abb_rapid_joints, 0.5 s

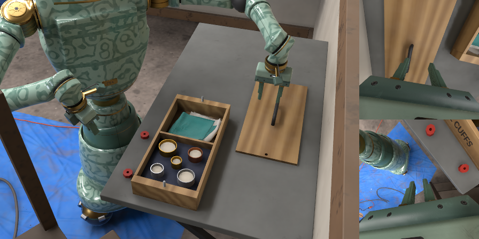R joints 68 40 -61 114 123 -118 -3, 418 -128 102, -10 24 -97, 93 36 0, 20. L joints 95 62 -90 77 123 -106 7, 526 460 113, -1 0 -100, -66 -75 1, 50. Torso joints 313. Base. Camera 1337 -216 952, -68 29 -68, 40 92 -1
T_ROB_R: MoveAbsJ [68.2,39.7,-61.0,114.4,122.8,-118.1,-2.6], vmax, fine, tool0;
T_ROB_R: g_MoveTo 20.1;
T_ROB_L: MoveAbsJ [95.0,62.3,-89.9,76.8,123.0,-106.0,6.6], vmax, fine, tool0;
T_ROB_L: g_MoveTo 49.8;
Set_torso [312.8];
Set_base [0.0,0.0,0.0];

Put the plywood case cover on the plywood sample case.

T_ROB_L: MoveAbsJ [92.5,63.2,-88.3,69.2,121.3,-104.4,-2.1], vmax, fine, tool0;
Set_base [0.0,0.1,0.0];
